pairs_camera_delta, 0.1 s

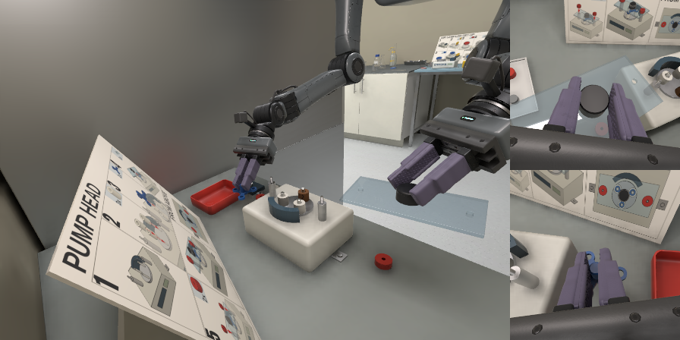R -31 32 642, -33 86 -39, -86 -10 50, 14. L 214 22 367, -72 68 11, -21 -37 90, 33. Base. Camera 1199, -12 -90 -41

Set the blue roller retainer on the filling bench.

R: position x=-7 y=+35 z=+28 rotation rx=+0.8 ry=+2.2 rz=+1.1 grip=-5 | L: position x=+0 y=+0 z=+0 grip=-9
